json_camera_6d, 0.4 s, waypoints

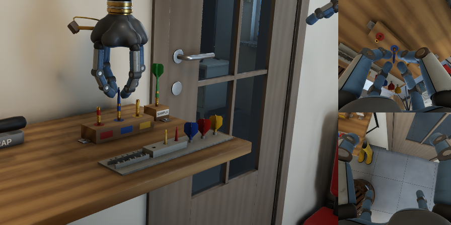R 440 -191 1130, -54 61 57, 84 33 44, 195, tips 0 -110 179, 109 0 179, 0 109 179, -109 0 179. L -121 -56 1078, -4 96 28, -67 -24 71, 24, tips 0 21 178, 22 0 178, 0 -22 178, -22 0 179. Base. Camera 363, 4 -96 -28
{"right": {"position": [0.440, -0.191, 1.130], "rotation": [-0.079, -0.718, 0.692, 0.836, 0.330, 0.438], "gripper": 0.195, "thumb": [0.000, -0.110, 0.179], "index": [0.109, 0.000, 0.179], "middle": [0.000, 0.109, 0.179], "ring": [-0.109, 0.000, 0.179]}, "left": {"position": [-0.121, -0.056, 1.078], "rotation": [-0.745, 0.159, -0.647, -0.665, -0.239, 0.707], "gripper": 0.024, "thumb": [0.000, 0.021, 0.178], "index": [0.022, 0.000, 0.178], "middle": [0.000, -0.022, 0.178], "ring": [-0.022, 0.000, 0.179]}, "base": [0.000, 0.000, 0.000]}

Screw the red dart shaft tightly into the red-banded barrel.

{"right": {"position": [0.440, -0.191, 1.130], "rotation": [-0.079, -0.719, 0.691, 0.837, 0.329, 0.438], "gripper": 0.195, "thumb": [0.000, -0.110, 0.179], "index": [0.109, 0.000, 0.179], "middle": [0.000, 0.109, 0.179], "ring": [-0.109, 0.000, 0.179]}, "left": {"position": [-0.107, -0.083, 1.060], "rotation": [-0.589, 0.204, -0.782, -0.807, -0.195, 0.557], "gripper": 0.008, "thumb": [0.000, 0.017, 0.176], "index": [0.015, 0.000, 0.175], "middle": [0.000, -0.015, 0.175], "ring": [-0.015, 0.000, 0.175]}, "base": [0.000, 0.000, 0.000]}
